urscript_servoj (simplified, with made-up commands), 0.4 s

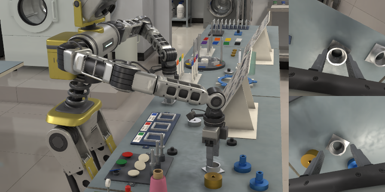R joints 88 34 -106 52 -80 75 -156, 578 -304 871, 0 1 -100, 11 99 1, 68. L joints 70 84 -96 132 -109 73 -117, 281 317 848, -1 0 -100, -21 98 0, 47. Torso joints 415. Base. Camera 768 -1701 1567, -27 91 -32, 96 28 -2
right: servoj([1.5282, 0.5896, -1.8545, 0.9156, -1.4011, 1.3081, -2.7287])
right: rq_move(97)
left: servoj([1.2248, 1.4737, -1.6756, 2.3045, -1.8994, 1.2688, -2.0432])
left: rq_move(145)
set_torso([0.415])
set_base([0.000, 0.000, 0.0000])

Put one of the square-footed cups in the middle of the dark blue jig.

right: servoj([1.5305, 0.5911, -1.8545, 0.9184, -1.4012, 1.3096, -2.7276])
left: servoj([1.3775, 1.2838, -1.7083, 2.3742, -1.8390, 1.3949, -1.7857])
left: rq_move(159)
set_torso([0.414])
set_base([0.000, 0.000, 0.0001])
